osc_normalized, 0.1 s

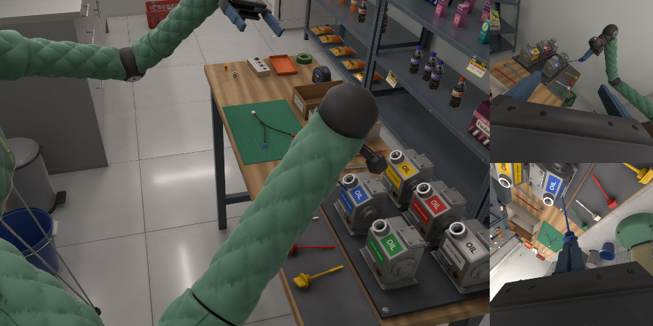R 832 -298 1107, 8 55 -83, -62 -63 -47, 4. L 817 94 1218, 25 -92 -30, -88 -35 33, 110. Camera 537 -927 1630, 18 77 -62, 97 -23 0

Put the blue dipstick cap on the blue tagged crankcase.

[0.052, 0.094, 0.021, 0.032, 0.076, -0.020, 1.00, 0.000, 0.004, 0.000, 0.000, 0.000, 0.000, -1.00]
